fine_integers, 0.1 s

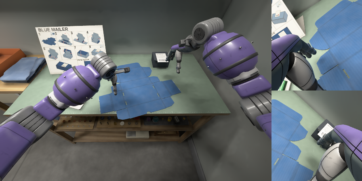R 631 -199 173, -7 2 -100, 97 24 -6, 96, tips 15 -12 123, 21 106 124, 4 106 125, -13 107 122. L 558 120 87, -7 -2 -100, -97 -25 7, 96, tips 15 12 123, 21 -106 124, 4 -106 125, -13 -107 122. Base. Head 0 50. Camera 160 0 518, 64 0 -77, 0 -100 0
63106,-19949,17285,-18939,-24165,401,9600,1494,-1213,12303,2111,10573,12421,394,10638,12530,-1256,10677,12160,55833,12038,8706,24373,-18855,-684,9600,1510,1206,12307,2106,-10572,12421,400,-10626,12528,-1250,-10686,12156,0,0,0,5,8728

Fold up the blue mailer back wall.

64287,-16317,10479,-17974,-25197,782,9600,1492,-1200,12307,2113,10562,12425,393,10631,12533,-1256,10666,12164,55817,12041,8714,24364,-18851,-676,9600,1510,1203,12308,2106,-10570,12422,400,-10624,12529,-1250,-10686,12156,-8,17,-2,5,8726
